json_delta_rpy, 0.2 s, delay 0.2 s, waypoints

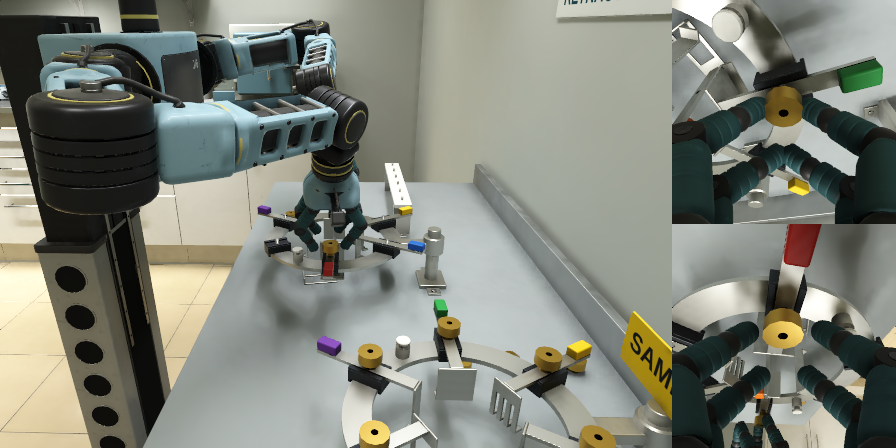R 376 -162 137, -6 37 -93, -99 -16 0, 35, tips 18 -25 131, 19 27 131, -19 18 129, -19 -18 129. L 397 35 136, 23 -9 -97, 34 94 -1, 18, tips 18 17 130, 19 -18 130, -19 -5 126, -19 5 126. Base. Camera 407 -861 452, -3 92 -39, 100 3 0

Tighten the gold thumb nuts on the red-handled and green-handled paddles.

{"right": {"position": {"x": -6.1, "y": -2.3, "z": 1.7}, "rotation": {"roll": -5.2, "pitch": -1.1, "yaw": 27.3}, "grip": 0.30, "thumb": {"thumb_x": 0.0, "thumb_y": -0.7, "thumb_z": 0.0}, "index": {"index_x": 0.0, "index_y": -1.8, "index_z": -0.1}, "middle": {"middle_x": 0.0, "middle_y": 5.8, "middle_z": 1.3}, "ring": {"ring_x": 0.0, "ring_y": -5.9, "ring_z": 1.5}}, "left": {"position": {"x": -0.6, "y": -0.3, "z": -1.3}, "rotation": {"roll": 0.4, "pitch": 0.1, "yaw": 0.0}, "grip": 0.04, "thumb": {"thumb_x": 0.2, "thumb_y": -21.7, "thumb_z": -10.1}, "index": {"index_x": -2.0, "index_y": 33.9, "index_z": -19.0}, "middle": {"middle_x": 0.0, "middle_y": 18.4, "middle_z": -12.1}, "ring": {"ring_x": 0.0, "ring_y": -18.5, "ring_z": -11.1}}, "base": {"forward": 0.0, "left": -0.2, "turn_left": 0.0}}
